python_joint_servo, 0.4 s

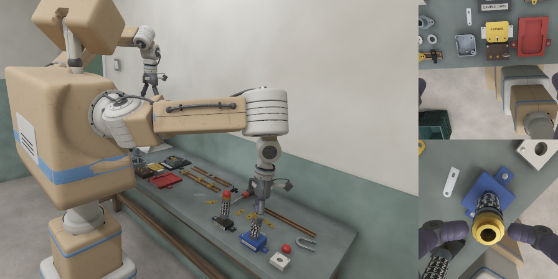R joints 116 60 -131 101 -69 9 -89, 358 -449 96, 0 0 -100, -80 -59 0, 35, tips 0 -26 130, 0 26 130. L joints 136 17 -115 87 -84 43 -118, 399 204 327, 0 0 -100, 0 -100 0, 126, tips 0 75 146, 0 -74 147. Torso joints 550. Base. Camera -252 -782 569, 70 64 -32, 69 -72 7
right.servo_j([2.029, 1.053, -2.289, 1.764, -1.212, 0.148, -1.546])
right.gripper.move(0.035)
right.move_thumb(0.000, -0.026, 0.130)
right.move_index(0.000, 0.026, 0.130)
left.servo_j([2.379, 0.302, -2.005, 1.525, -1.474, 0.755, -2.052])
left.gripper.move(0.126)
left.move_thumb(0.000, 0.075, 0.146)
left.move_index(0.000, -0.074, 0.147)
torso.move(0.550)
base.move(0.000, 0.000, 0.000)

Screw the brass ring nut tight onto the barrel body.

right.servo_j([2.023, 1.055, -2.276, 1.756, -1.224, 0.151, -2.526])
right.move_index(0.000, 0.025, 0.130)
left.servo_j([2.382, 0.300, -2.006, 1.521, -1.476, 0.759, -2.055])
torso.move(0.549)
